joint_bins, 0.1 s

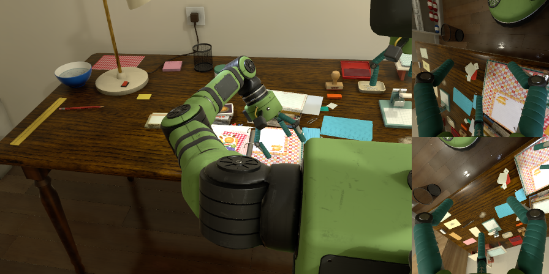R joints 103 16 -82 67 -83 105 -127, 545 -72 1053, 0 0 -100, 0 100 0, 102. L joints 70 32 -65 55 105 -92 49, 553 160 866, -20 -56 -80, -54 75 -39, 102. Torso joints 678. Camera -275 153 1490, 78 21 -58, 21 -97 -7

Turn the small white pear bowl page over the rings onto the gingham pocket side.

128 128 128 128 128 128 128 255 138 118 116 124 122 132 121 255 128
